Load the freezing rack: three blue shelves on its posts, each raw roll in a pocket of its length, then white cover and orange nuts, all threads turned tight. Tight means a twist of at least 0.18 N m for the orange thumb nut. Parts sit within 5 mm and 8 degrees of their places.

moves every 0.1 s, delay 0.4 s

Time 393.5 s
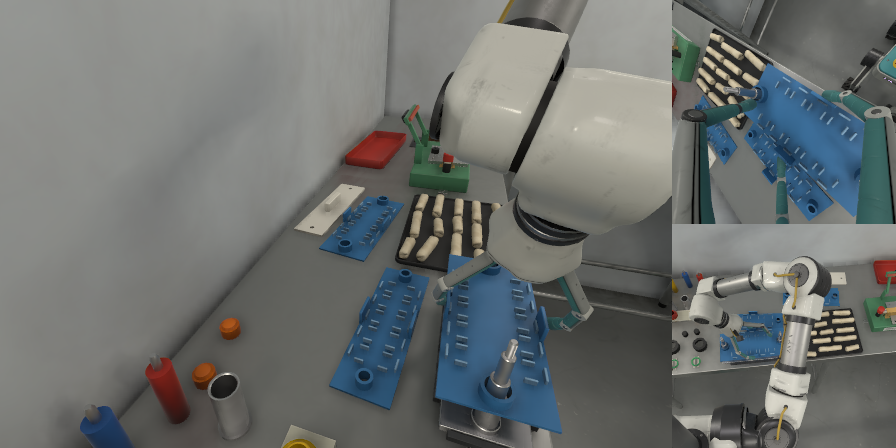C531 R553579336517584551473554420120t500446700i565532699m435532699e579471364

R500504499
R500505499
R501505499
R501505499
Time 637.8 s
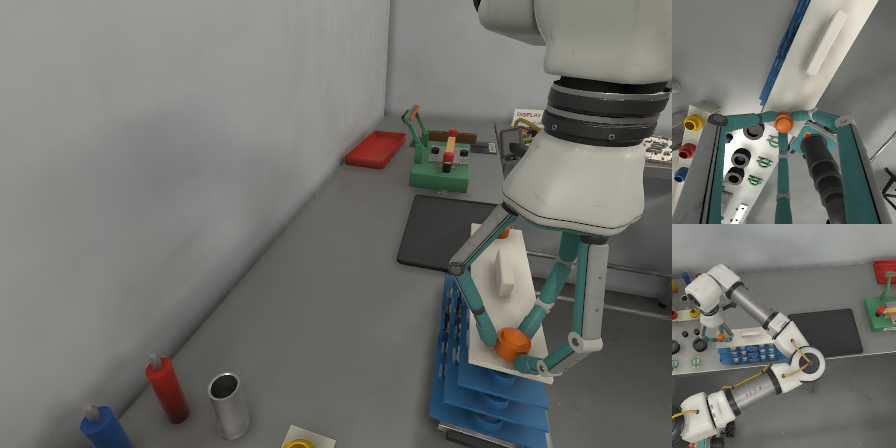C531 R541568304500600500587500451023t500482698i515509698m483508698e615515348

R501497498500571500500
R501497498500571500500
R501497498500571500500e504498500
R501497498500560500500t500509497i486493495m513493495
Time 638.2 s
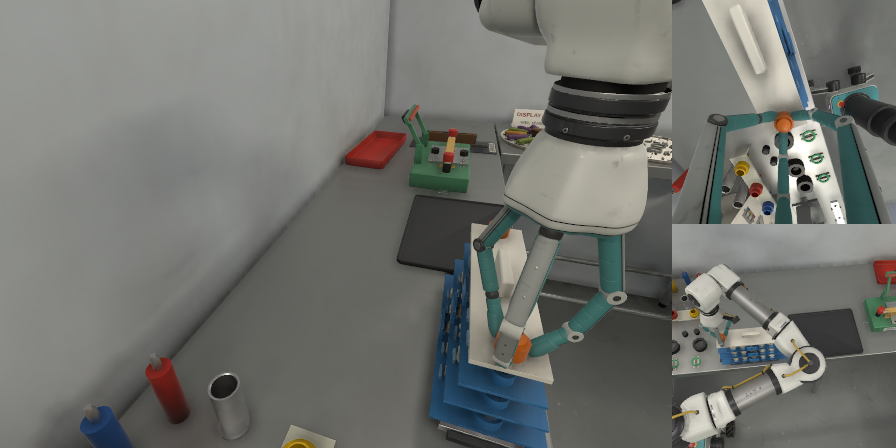C531 R541568304500600500525500403023t500482698i515509698m484508698e616514348

R501497498500542500500t500499500i500499500m501500500
R501497498500520500500i501500500m499500500
R500497499500502500500t500498500i501501500m499500500
R500498499500482500500t500498500i501501500m499500500
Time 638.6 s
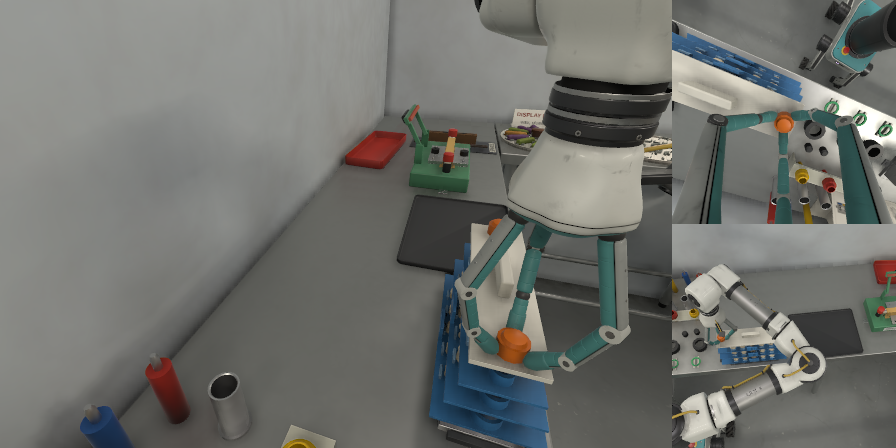C531 R541568304500600500447500415023t500482698i515509698m483508698e616514348

R500499499500460500500t500498500i502502500m499501500
R500499499501443500500e503500500
R500499499501433500500i503502500m498502500
R500499498501430500500t500498501i503501500m498502500
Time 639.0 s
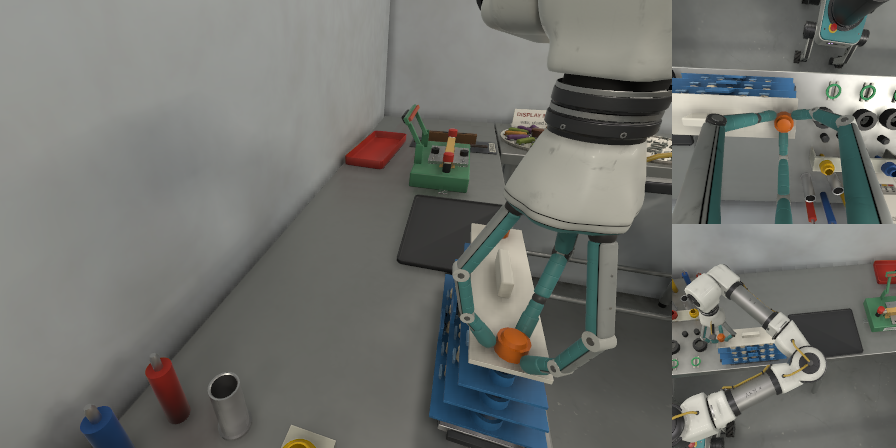C531 R541567304500600500431500428029t500479698i517510699m481509699e616514348

R501499498500429500500t500497501m498502500
R501499498500430500500t500497501
R501499499500430500500e505502500
R500498499501430500500
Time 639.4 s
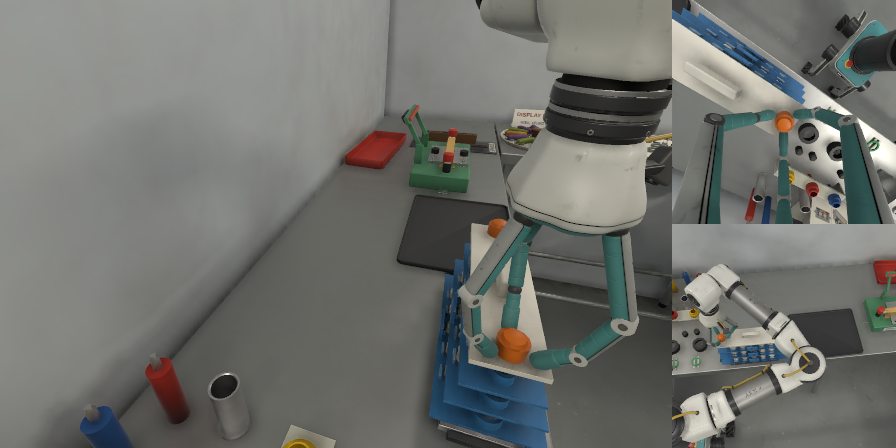C531 R541567304500600500483500401033t500478698i520512699m479511699e616514348

R500498499501429500500t500499500i501501500
R500498498501429500500
R500499498500430500500e504500500
R501499498500430500500
